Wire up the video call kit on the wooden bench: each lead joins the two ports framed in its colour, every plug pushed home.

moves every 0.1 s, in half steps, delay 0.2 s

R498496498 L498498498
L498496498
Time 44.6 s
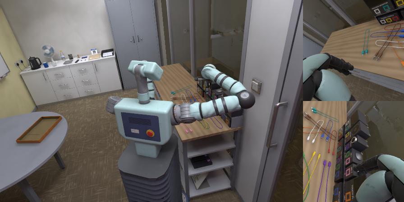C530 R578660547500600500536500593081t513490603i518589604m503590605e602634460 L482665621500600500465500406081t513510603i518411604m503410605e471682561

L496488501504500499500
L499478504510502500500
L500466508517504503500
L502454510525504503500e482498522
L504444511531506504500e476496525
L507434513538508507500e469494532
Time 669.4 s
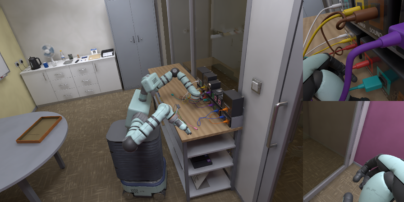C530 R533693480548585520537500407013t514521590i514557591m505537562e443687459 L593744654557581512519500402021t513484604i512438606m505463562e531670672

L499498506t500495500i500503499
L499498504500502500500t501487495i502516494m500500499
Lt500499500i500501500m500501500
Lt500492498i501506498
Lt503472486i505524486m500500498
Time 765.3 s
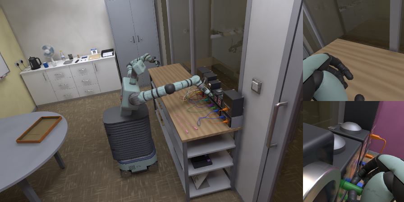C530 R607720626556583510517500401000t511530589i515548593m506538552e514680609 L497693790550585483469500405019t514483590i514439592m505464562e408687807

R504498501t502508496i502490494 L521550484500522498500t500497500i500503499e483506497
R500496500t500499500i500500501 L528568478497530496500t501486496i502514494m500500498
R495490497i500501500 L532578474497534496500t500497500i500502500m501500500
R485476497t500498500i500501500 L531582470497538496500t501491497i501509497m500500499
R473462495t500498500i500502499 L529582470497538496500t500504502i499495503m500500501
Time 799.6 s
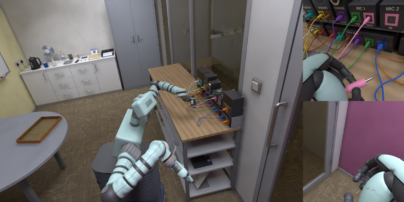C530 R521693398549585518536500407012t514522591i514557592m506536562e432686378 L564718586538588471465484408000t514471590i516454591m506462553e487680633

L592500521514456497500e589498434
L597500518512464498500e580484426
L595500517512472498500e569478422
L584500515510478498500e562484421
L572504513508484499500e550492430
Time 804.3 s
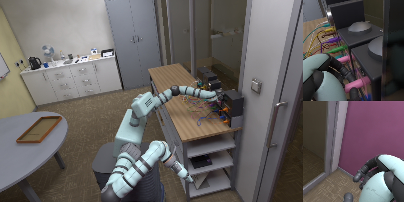C530 R521693398549585518536500407012t514522591i514557592m506536562e432686378 L613721597556582510518500402001t511470588i515451592m506462553e524679597

L458450494t500506501i499495499m500500501
L446444492t500511502i499489500m500501505
L437440490t500515502i498485499m500502506
L429438489i499489500m500501506e459448518
L422434488m500500505
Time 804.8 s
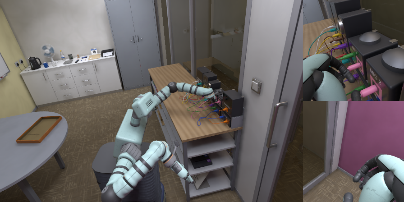C530 R521693398549585518536500407012t514522591i514557592m506536562e432686378 L605711595556582510518500402011t512477589i514444592m506463554e518672602

L420430487t501502500
L420430487
L422434488
L437448492
L458464494
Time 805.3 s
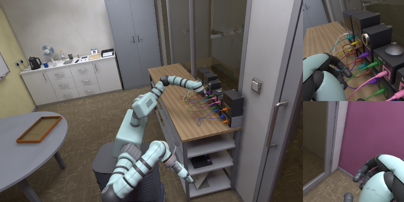C530 R521693398549585518536500407012t514522591i514557592m506536562e432687378 L584693592556582510518500402027t513488590i513433592m506464562e504659609

L479480498
hold
hold
hold
L496496501
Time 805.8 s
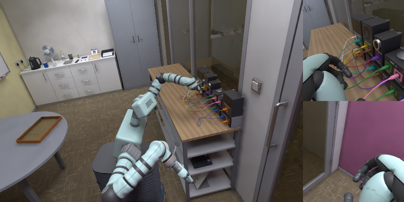C530 R521693398549585518536500407012t514522591i514557592m506536562e432687378 L575685590556582510518500402027t513488590i513433592m506463562e498655611

hold
hold
hold
hold
hold
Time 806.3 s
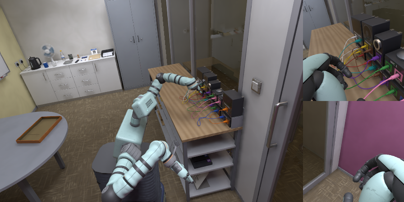C530 R521693398549585518536500407012t514522591i514557592m506536562e432687378 L574685590556582510518500402027t513488590i513433592m506463562e498654611

hold
hold
hold
hold
hold
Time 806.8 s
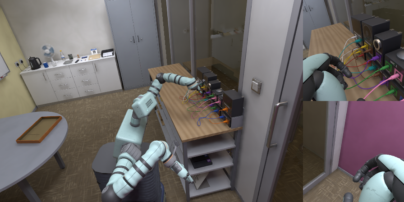C530 R521693398549585518536500407012t514522591i514557592m506536562e432687378 L574685590556582510518500402027t513488590i513433592m506463562e498654611

done
